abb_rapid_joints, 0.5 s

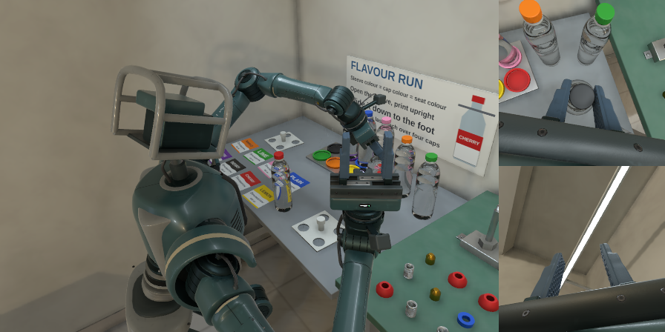R joints 64 73 -49 130 -85 -72 10, 332 -298 504, 1 1 100, 91 -42 0, 50. L joints 126 20 -110 85 -82 64 49, 581 44 234, 55 -14 -82, -26 -96 -1, 30. Torso joints 244. Base. Camera 71 -734 788, 14 84 -53, 96 -24 -13
T_ROB_R: MoveAbsJ [64.3,73.3,-48.8,129.9,-85.0,-72.1,10.2], vmax, fine, tool0;
T_ROB_R: g_MoveTo 50.0;
T_ROB_L: MoveAbsJ [126.1,20.4,-110.4,85.4,-81.9,63.5,49.3], vmax, fine, tool0;
T_ROB_L: g_MoveTo 29.8;
Set_torso [243.6];
Set_base [0.0,0.0,0.0];

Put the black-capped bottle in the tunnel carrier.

T_ROB_R: MoveAbsJ [64.1,73.5,-48.9,130.0,-85.2,-72.4,10.3], vmax, fine, tool0;
T_ROB_L: MoveAbsJ [128.2,36.4,-111.8,92.5,-81.9,64.2,39.8], vmax, fine, tool0;
T_ROB_L: g_MoveTo 0.0;
Set_torso [244.9];
